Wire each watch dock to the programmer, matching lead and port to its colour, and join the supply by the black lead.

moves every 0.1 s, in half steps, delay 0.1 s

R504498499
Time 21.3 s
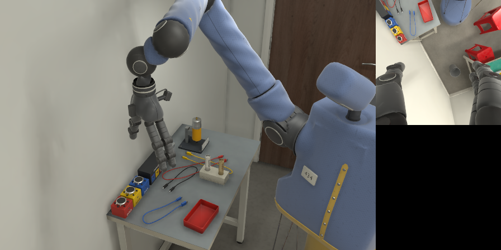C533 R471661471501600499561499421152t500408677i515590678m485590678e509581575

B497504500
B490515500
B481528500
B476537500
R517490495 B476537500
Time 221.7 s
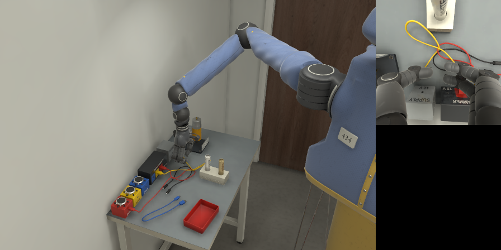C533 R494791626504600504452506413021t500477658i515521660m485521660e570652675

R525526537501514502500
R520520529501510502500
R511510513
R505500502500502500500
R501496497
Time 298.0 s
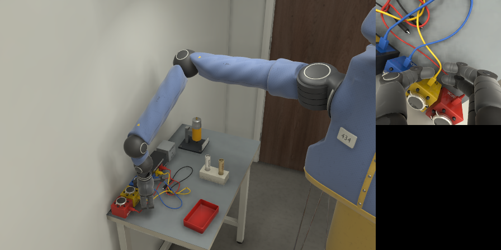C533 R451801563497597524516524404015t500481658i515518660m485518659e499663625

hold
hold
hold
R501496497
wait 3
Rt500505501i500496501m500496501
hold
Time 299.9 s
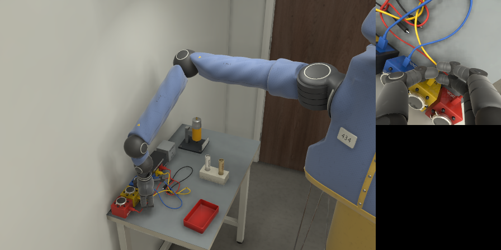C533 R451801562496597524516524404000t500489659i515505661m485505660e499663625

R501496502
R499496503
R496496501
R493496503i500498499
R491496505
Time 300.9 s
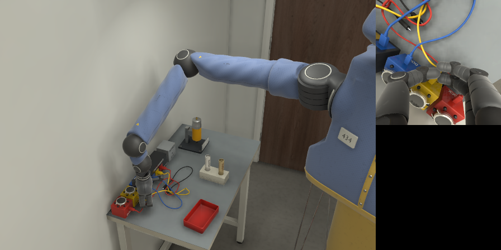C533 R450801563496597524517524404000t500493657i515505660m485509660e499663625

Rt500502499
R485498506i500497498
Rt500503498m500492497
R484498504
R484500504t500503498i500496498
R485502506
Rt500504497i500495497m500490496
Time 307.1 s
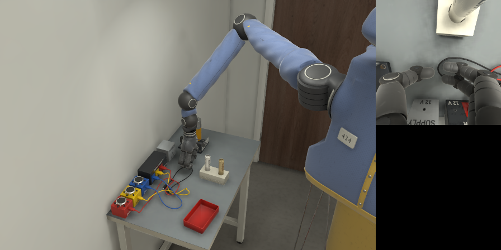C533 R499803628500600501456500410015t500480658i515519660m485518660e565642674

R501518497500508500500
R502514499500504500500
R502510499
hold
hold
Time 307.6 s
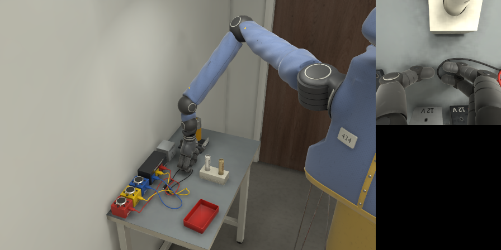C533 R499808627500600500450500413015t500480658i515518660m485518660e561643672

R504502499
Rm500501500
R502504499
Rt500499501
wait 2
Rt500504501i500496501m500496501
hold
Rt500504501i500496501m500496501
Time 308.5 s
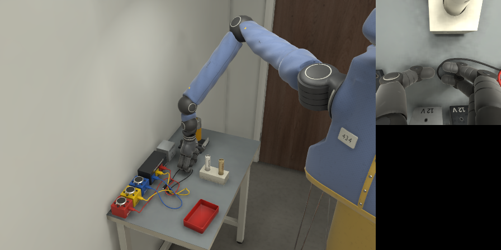C533 R498808627500600500450500413012t500482658i515517660m485517660e561643672

Rt500504500i500496500m500495500
Ri500495500m500495500
Rt500503500m500495500
Rt500503501i500496501m500496501
Rt500503501i500496501m500496501
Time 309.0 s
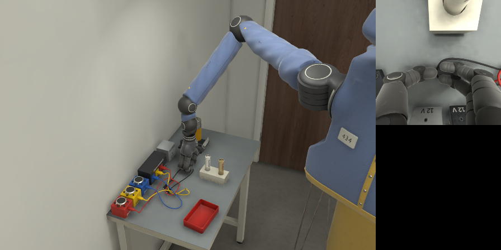C533 R498808627500600500450500413003t500486658i515512659m485511660e561643672

Rt500504501i500496501m500495501
Rt500504500i500495500m500495500
R504504500t500504500i500495500m500495500
Rt500504500i500495500m500496500
Rt500500499i500499500m500499500
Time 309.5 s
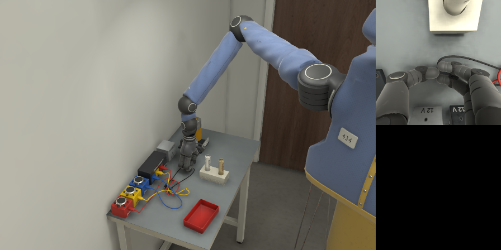C533 R498808627500600500450500413000t500490659i515507660m485506660e561643672

Rt500503498i500498498m500497498
Rt500506496i500495497m500494497
Rt500508496i500494497m500493497
hold
hold
R508490503
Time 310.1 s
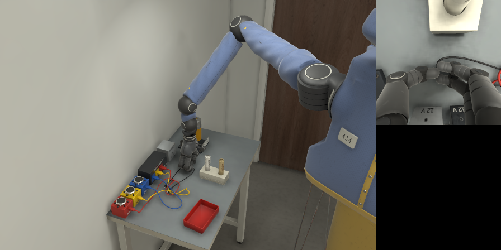C533 R498808627500600500450500413000t500491658i515506659m485505660e561643672

R513480510
R522478519
R532480528501502502500e539492513
R539486534501506502500e544490513
R541492533498508501500e536490510
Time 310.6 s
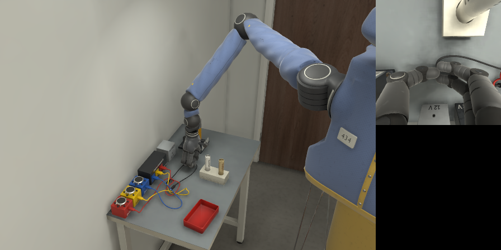C533 R503805632500600501450500413000t500491659i515506660m485505660e568641675

R544496535499508498500e536490510
R543496533500506500500e538494509
R545498532
R545496534500498500500
R545496534500492500500
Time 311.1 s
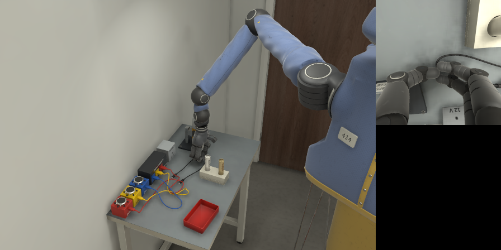C533 R514804641499600500445500416000t500491659i515506660m485505660e580637678

R545498532500486500500e532488505
R544498530502480499500e525488503
R541498529502476499500e518486502
R535498525500476500500e515486501
R532498522500476500500e508488499
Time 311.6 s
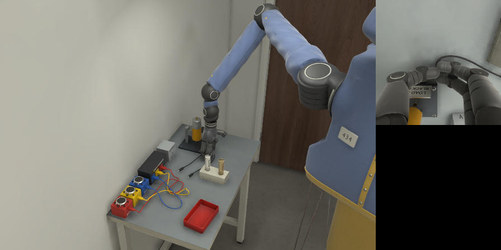C533 R524804650500600500456500410000t500491658i515506660m485505660e589632679

R525496516500480500500e504492499
R519496510500486500500e502496499
R510498505500492500500e500502500
hold
hold
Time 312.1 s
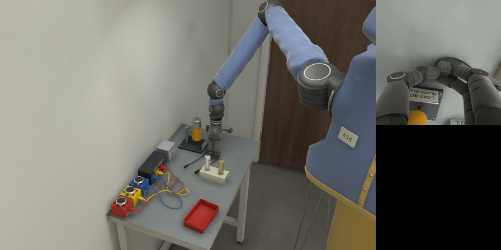C533 R531804655499600500473500404000t500491658i515506660m485505660e593628679

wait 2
R499498496
hold
R499498496
R499498496
hold
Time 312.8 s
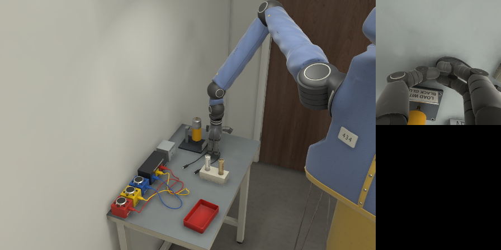C533 R531804655500600500473500404000t500491658i515506660m485505660e593628679

hold
R508498505502486499500
R518498512502472499500
R525498516500462500500
R529498519500454500500e499486498
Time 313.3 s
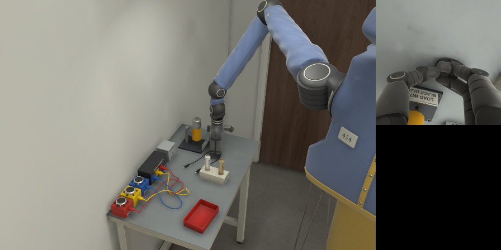C533 R533804656500600501483501402000t500491658i515506660m485505660e592627678

R533498524500450500500e497486497
R534498526500448500500e494484496
R534498526502446499500e494484496
R533500524502446499500e490486495
R535502523502448499500e488488496
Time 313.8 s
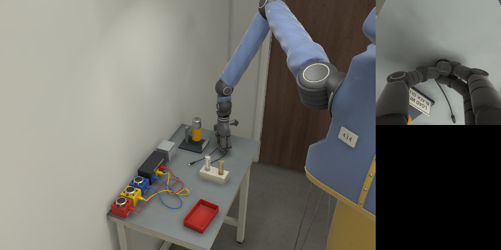C533 R542804664500600500535500406000t500491658i515506660m485505660e593621677

R532504522500450500500e483492496
R527506520500456500500e481498496
R522506517500462500500e484500498
R518504512500470500500e487502499
R514502508500478500500
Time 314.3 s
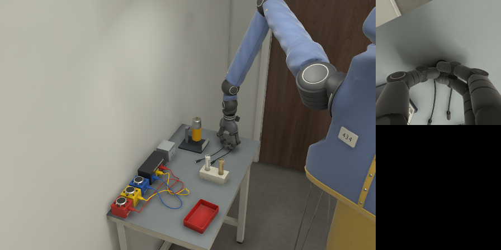C533 R550806670500600500570500428000t500491658i515506660m485505660e590617676

R507500502
R502498499
R499498498502500499500
hold
hold
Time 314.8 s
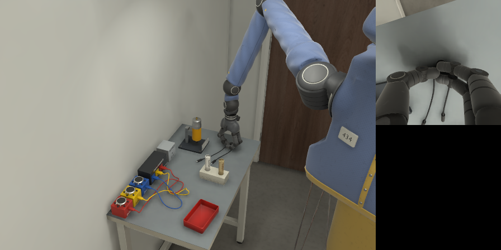C533 R551807671500600500575500434000t500491658i515506660m485505660e589616676

hold
R501496497t500501497i500500498m500500498
Rt500492499i500510500m500510499
Rt500486500i500516501m500517500
Rt500485502i500515502m500517502
Rt500490501i500511501m500510501
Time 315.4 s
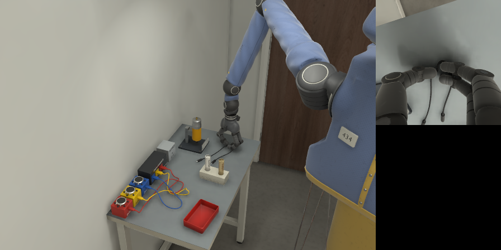C533 R551807671500600500575500434005t500485657i515513659m485512659e589616676

Rt500496500i500504500
Rt500499500
hold
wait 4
R499490498
R499480496
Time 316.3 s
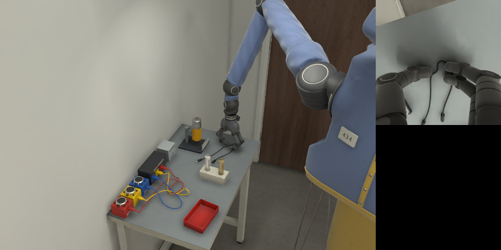C533 R551807671500600500575500434024t500475659i515523660m485522660e589616676

R499464492
R493450483500504500500
R474446472500506500500e509478495
R452454461500508500500e494488496
R432466453500510500500e478502498
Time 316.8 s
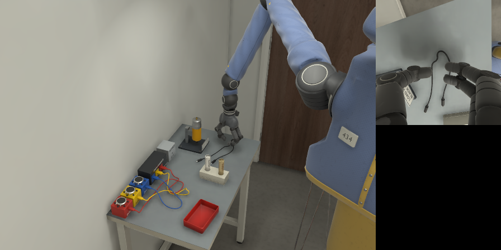C533 R547796666500600500573500431024t500475659i515523660m485522660e593609674

R425478452500508500500e463514499
R429486457500506500500e459518499
R444492466500504500500e459520499
R455494472500504500500e468520500
R466494479
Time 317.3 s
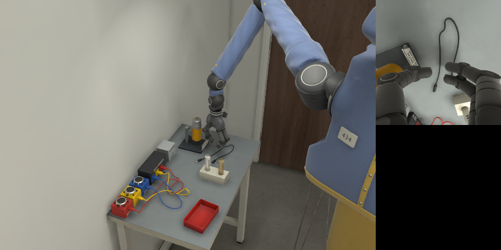C533 R531792657500600500569500427024t500475659i515523660m485522660e586611674

R482498486
R496498495
hold
hold
R485502484497500499500t500502500i500499500m500499500
R469508469495500498500t500504499i500497499m500497499
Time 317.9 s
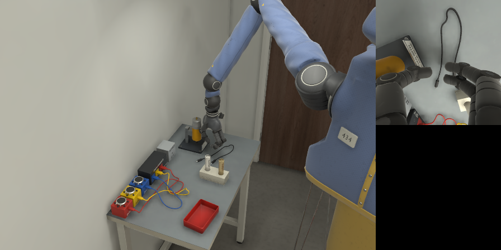C533 R527792654500600501568500426024t500475659i515523660m485522660e583612673

R456522459494498496500t500502499i500499499m500499499
R453534456496498495500t500501500i500499500m500499500e437550497
R459542462t500499501m500501501
R472544472
R487540484498500501500
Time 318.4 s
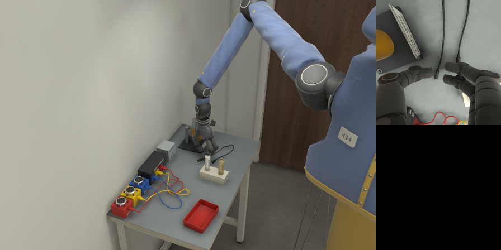C533 R517798645503600497568495427020t500478658i515521660m485521660e570621672

R494532490
R499522496
R502514499
R502506499
R501502497
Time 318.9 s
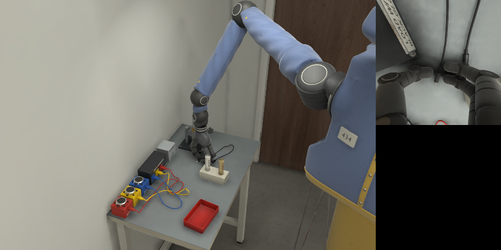C533 R514807642503600496568494427021t500477659i515521660m485521660e563627671

hold
hold
R501496497
R502494499
R504496500500504500500
R504498500500506500500
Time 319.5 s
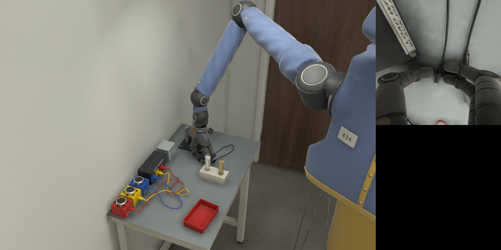C533 R514808643503600496568495427021t500477659i515521660m485521660e563627671

R504500499500504500500
R504502499
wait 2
Rt500504501i500496500m500495500
Rt500505500i500495500
Ri500495500m500495499
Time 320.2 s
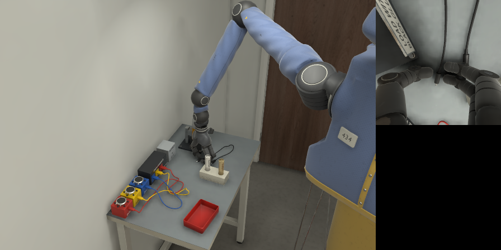C533 R514808643503600496566495425020t500478658i515520660m485520660e563627671

Rt500503500i500495500m500495499
Rt500502501i500495500m500495500
Rt500502501i500495500m500495500
Rt500503501i500495500m500495500
Rt500500501i500495500m500499500
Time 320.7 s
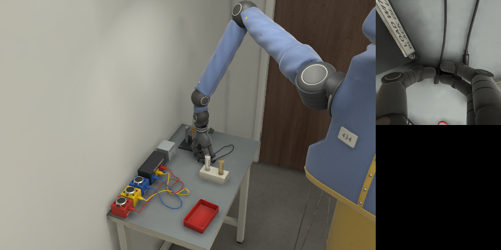C533 R515808643503600496566495425007t500483658i515513660m485513660e563627671

Rt500499500i500495500m500501500
Ri500494499
Ri500494499
Rt500501500i500500499m500499499
Rt500505499i500498498m500496498
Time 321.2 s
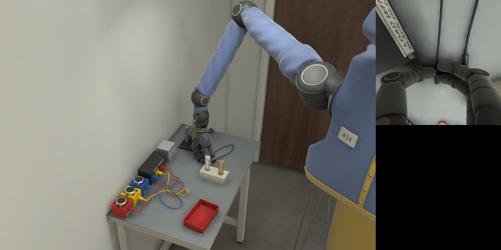C533 R515808643503600496566495425004t500483658i515506660m485513660e563627671

Rt500509496i500495496m500492496
Rt500511495i500492495m500490495
Ri500492496
Rt500508496i500494497m500491496
hold
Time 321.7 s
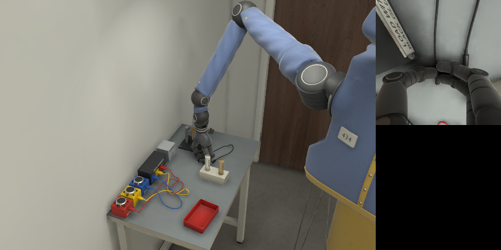C533 R515808643503600496566495425000t500486657i515505659m485512660e563627671

Rt500504499i500497499m500494498
Rm500495498
R501494497t500504498m500494497
R501488497t500506497i500496497m500493497e503504501
R502480499t500505498i500496498e507500502
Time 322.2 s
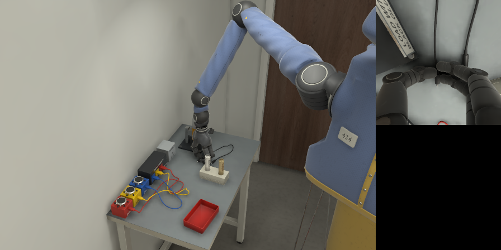C533 R515808643503600496566495425000t500486658i515505660m485512660e563626671

R500474500t500504498i500497498m500494498e510496503
R500466500e514490503
R502462499
R501474497t500505498
hold
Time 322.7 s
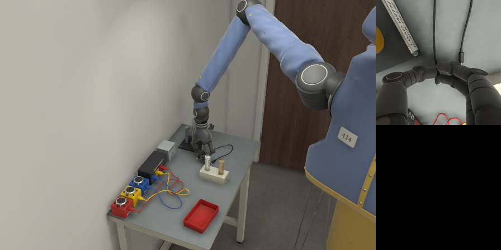C533 R515801643503600496566495425000t500486658i515505660m485512661e568623672

hold
hold
hold
hold
R504496499
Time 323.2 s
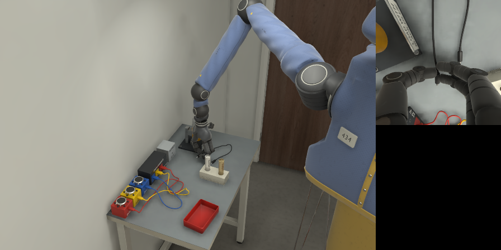C533 R515800643503600496566495425000t500486658i515505660m485512661e569622672

hold
hold
hold
R487478490499508498500
R472460479497518497500
R465460471494534496500
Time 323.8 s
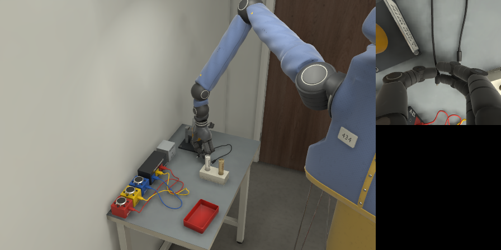C533 R515800643503600496566495425000t500486658i515505660m485512661e569622672

R462472470489548494500t500506497i500496498m500493496e500522504
R458482469486556492500t500505497e498534507
R457490467487556494500t500506497i500495498m500492496
R456494465486556497500t500507496i500494497m500491496
R456498465487556499500t500509495i500494496m500490495
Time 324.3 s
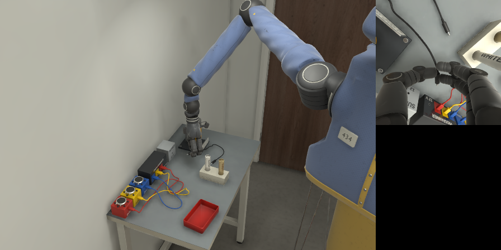C533 R503792634504599485526484405000t500486658i515505660m485512661e571626674

R457498467485556499500t500510495i500493496
R459502467486556501500t500511494i500492495m500489494e512538508
R462508470486556503500
R464514469487554505500
R468520472489540504500
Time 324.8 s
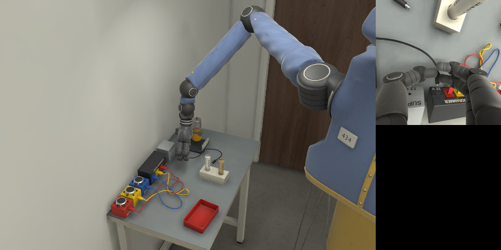C533 R492793625495596473480473406000t500486658i515504660m485512661e573634676

R472524477493524503500
R483514485497512503500t500509495i500493496m500490495
Ri500494496m500491495
Rt500507496i500495497m500492496
Rt500505498i500496498m500493497
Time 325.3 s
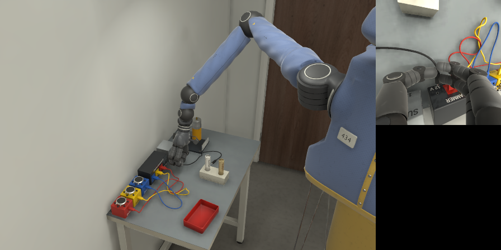C533 R485798620485594469456466417000t500486658i515504660m485512661e572639676

R500498500
R485502506
R475506512
R475506512e476516494
R481502507
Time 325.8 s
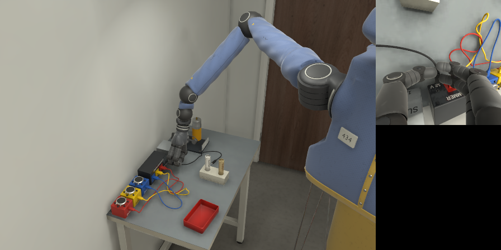C533 R482798621485594469456466417000t500486659i515504660m485512661e570640675

R493498505
R500496500
hold
hold
hold
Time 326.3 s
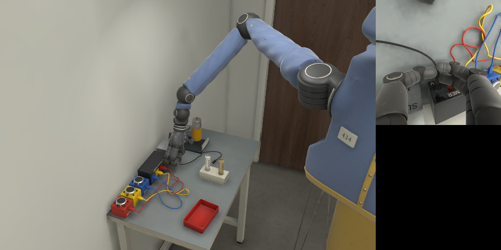C533 R479799622485594469456466417000t500486659i515504660m485512661e569641675

R496496500503496501500
R492492501503494503500
R491496499
R494502500501498502500
R493504498
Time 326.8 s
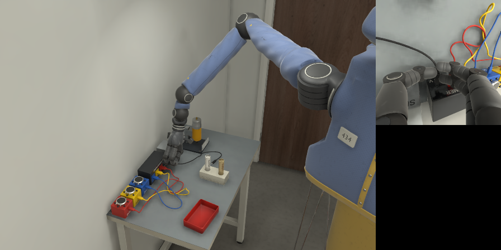C533 R478799623484594470459466415000t500486659i515504660m485512661e568641675

R496504500
R496504500
R496502500
R497502497
R497500499
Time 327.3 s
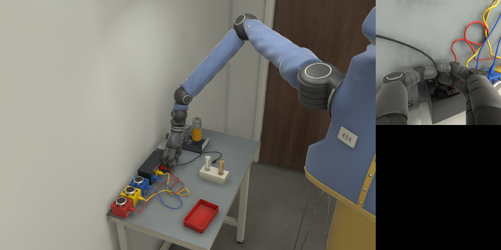C533 R476800623484594470460466415000t500486659i515504660m485512661e566642674

R497500499
Rt500506496
Rt500507496i500495497m500492496
Rt500508495i500494496m500491495
Rt500510494i500493495m500490494
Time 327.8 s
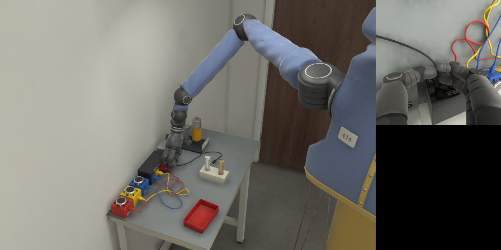C533 R475801623484594470460466415000t500486659i515504660m485511661e565642674

R497498499t500511494i500492495m500489495
R497500499m500489495
R497500499
hold
hold
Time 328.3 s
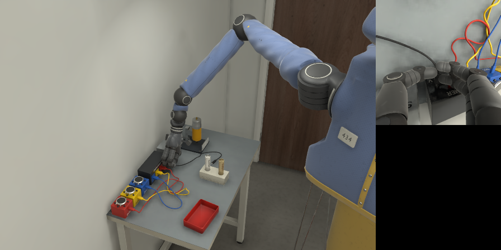C533 R475801623484594470460466415000t500486659i515504660m485511661e565642674

R501498497
R503500497
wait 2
R502500499
R500500500
R498498501
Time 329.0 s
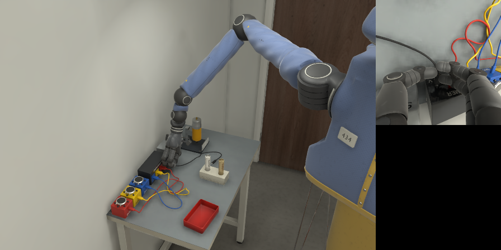C533 R475801623484594470460466415000t500486659i515504660m485511661e565642674

R496498500
R494500500
hold
hold
R494498502
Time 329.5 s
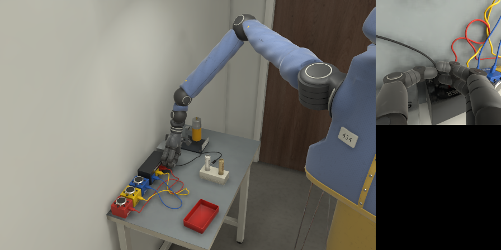C533 R475801623484594470460466415000t500486659i515504660m485511661e564642673

R494496502
R494496502
R494496502
R493496503
R493496503
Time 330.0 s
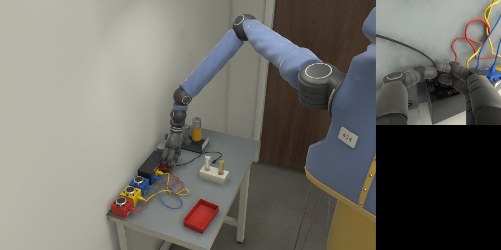C533 R475801623484594470460466415000t500486659i515504660m485511661e564642673

R492496501
R492498501
R491498504
hold
R492498501
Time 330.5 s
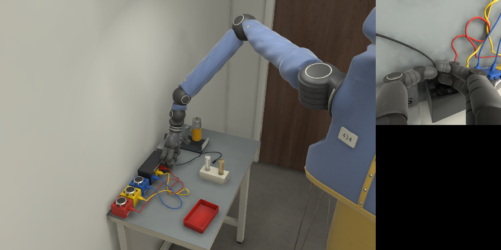C533 R474801624484594470460466415000t500486659i515504660m485511661e564642673

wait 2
R490498502
R488498502
R486498503
hold
R484498504
hold
